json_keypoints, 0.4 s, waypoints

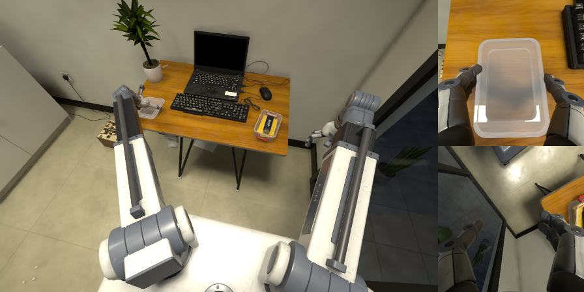R 504 -289 160, 0 -1 -100, 49 87 -1, 95, tips 0 -56 146, 12 56 147, -12 56 146. L 698 565 19, 57 0 -82, -6 -100 -5, 109, tips 0 65 146, 12 -57 148, -12 -66 146. Camera 30 16 791, 53 12 -84, 22 -97 0
{"right": {"points": [504.1, -288.6, 280.1, 475.6, -339.2, 160.5, 532.2, -239.4, 159.8], "thumb": [0.0, -56.2, 145.7], "index": [11.5, 55.8, 146.6], "middle": [-11.5, 55.6, 146.5]}, "left": {"points": [629.6, 564.8, 117.6, 693.4, 501.0, 15.5, 701.8, 629.6, 21.9], "thumb": [0.0, 64.7, 145.5], "index": [11.5, -56.7, 148.4], "middle": [-11.5, -66.0, 146.3]}}

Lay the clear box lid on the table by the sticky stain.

{"right": {"points": [504.2, -288.7, 280.0, 475.7, -339.3, 160.3, 532.3, -239.4, 159.7], "thumb": [0.0, -56.3, 145.6], "index": [11.5, 55.4, 146.5], "middle": [-11.5, 55.8, 146.1]}, "left": {"points": [629.8, 564.3, 120.9, 693.1, 497.4, 18.3, 702.0, 632.7, 25.4], "thumb": [0.0, 68.6, 145.5], "index": [11.5, -60.7, 149.0], "middle": [-11.5, -70.1, 146.2]}}
